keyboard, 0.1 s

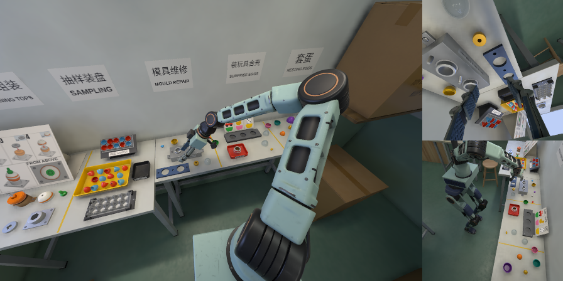R -148 590 473, -60 80 1, 0 0 -100, 66. Base. Head -9 46. Camera 1495, 0 72 69, 100 0 0

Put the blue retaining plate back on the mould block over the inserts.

> a7 f4 s9 q3 z3
